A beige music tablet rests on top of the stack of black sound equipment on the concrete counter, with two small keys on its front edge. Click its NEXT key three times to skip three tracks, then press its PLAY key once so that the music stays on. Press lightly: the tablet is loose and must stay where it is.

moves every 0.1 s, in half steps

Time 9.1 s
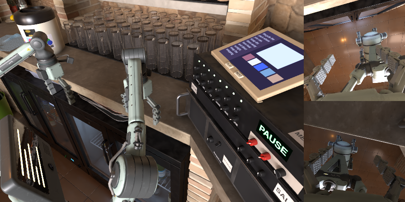C538 R480627392500600500581500442116e482597313 L397622421500600500581500442116e325601399

R500500500500500500460
R502488502506502497460
R507470503513502494460e509504492
R513446504521504490500e518508488
R521428504528506485500e511502484
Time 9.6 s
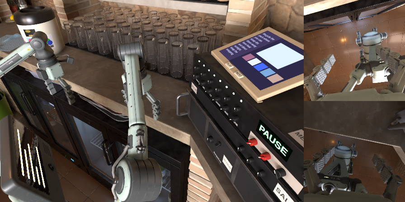C538 R482618393506599512580502440103e483597311 L398622421500600500581500442116e326601399

R523416504531506482460e496494478
R525410502531504482460e496496480
R528408497531506482460
R531406494531506480460
R535404491531506478460
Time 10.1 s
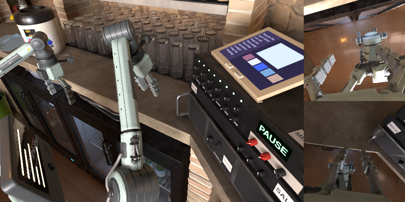C538 R490593392525589539577506437032e482596306 L397622421500600500581500442116e325601399

R541404488528508476461
R549406481526510475500e488494488
R554408476526512475500e488496488
R564414470522516474500e483494487
R571422464517518472500e490496492
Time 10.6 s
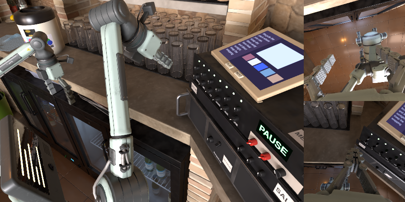C538 R505568386549569553571504429000e477594303 L397622421500600500581500442116e326601399

R574430462513522473500e497500494
R581440456511524473500
R585450452509528474500
R588458447508530476500e514506487
R584468446506530479500e521508490
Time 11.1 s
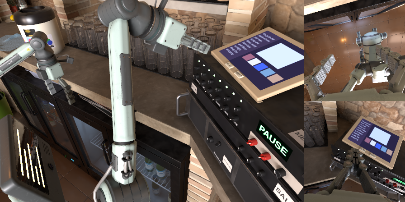C538 R527553372575551543552497414000e478594301 L397622421500600500581500442116e325601399

R580478449505528481500e524512489
R563484458503524485500
R545490469504518489500
R525494483502510491500
R511498492
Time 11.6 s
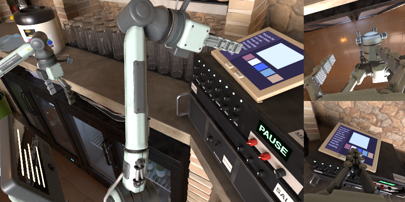C538 R540550364586541532537495407000e482596298 L397622421500600500581500442116e325601399

hold
hold
hold
R500504500
R505524493e527514481
R510544488e548528465
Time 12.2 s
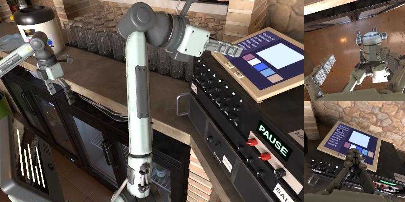C538 R541553363586540531537495407000e484597296 L397622421500600500581500442116e326601399

R516556487e557536465
R515554493e549534470
R512542498e533524480
R508528499
R502514500
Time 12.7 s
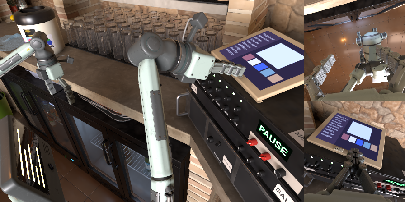C538 R544564361586540532537495407000e495605288 L397622421500600500581500442116e325601399

hold
hold
hold
R500492500
R498484500
R500496500
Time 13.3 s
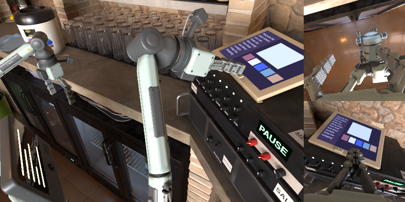C538 R543562361586541532537495407000e494604289 L397622421500600500581500442116e325601399

R504514501
R506516501
R502504500
R500492500
R496484499
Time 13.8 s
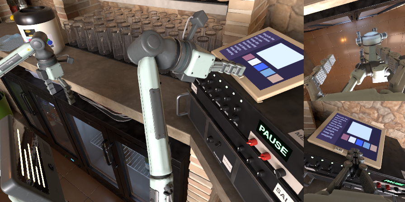C538 R544563361586541532537495407000e495605288 L397622421500600500581500442116e325601399

R498496500
R504514501
R508518501
hold
hold
hold
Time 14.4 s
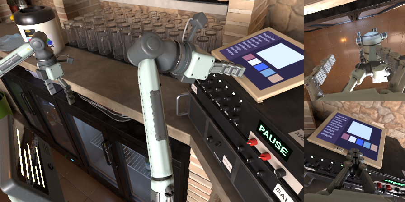C538 R544564361586540532537495407000e496605288 L397622421500600500581500442116e325601399

R498490500
R493478503
R488476525
R486486543
R490500555
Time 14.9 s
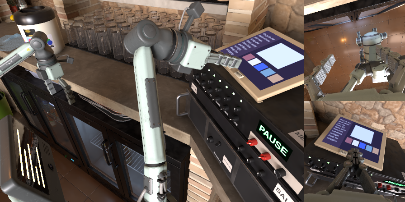C538 R541560366586541532537495407000e492602294 L397622421500600500581500442116e326601399

R495510550
R502518530
R505524513
R505518503
R502508500
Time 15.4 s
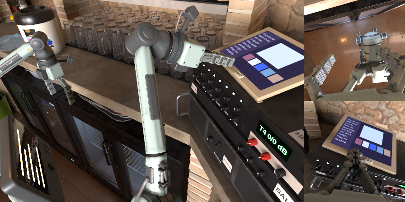C538 R541564373586540532537495407000e493602297 L397622421500600500581500442116e325601399

R502506500
hold
hold
R493488495
R479468488498502502540
